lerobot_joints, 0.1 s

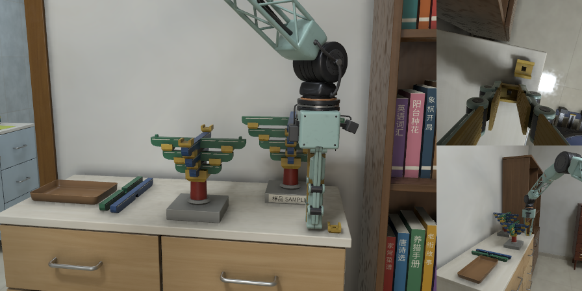R joints 45 58 68 0 54 40, 719 -699 30, 0 0 -100, -100 -7 0, 27. Torso joints 221. Camera -260 -678 378, 96 19 -19, 20 -98 -1
{"j1.pos": 45.5, "j2.pos": 57.9, "j3.pos": 67.8, "j4.pos": 0.2, "j5.pos": 54.5, "j6.pos": 40.3, "grip.pos": 15, "t1.pos": 221.2}

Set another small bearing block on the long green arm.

{"j1.pos": 45.3, "j2.pos": 56.6, "j3.pos": 68.1, "j4.pos": -0.2, "j5.pos": 54.9, "j6.pos": 38.0, "grip.pos": 0, "t1.pos": 221.2}
